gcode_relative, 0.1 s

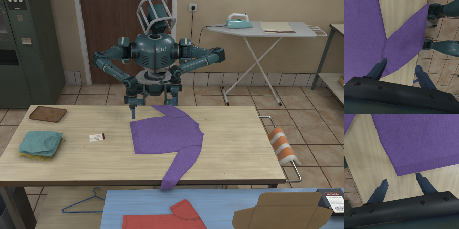R 555 -127 948, 0 0 -100, 98 18 0, 75. L 417 132 946, 0 0 -100, -99 16 0, 76. Base. Camera 2067 26 2050, -80 5 -59, 3 100 3

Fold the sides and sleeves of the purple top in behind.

T1 G91 G1 X0.0 Y-0.1 Z-9.2 A0.0 B0.0 C0.0 S39.6
T2 G91 G1 X0.2 Y-0.1 Z-8.9 A-0.1 B-0.2 C-0.2 S45.5
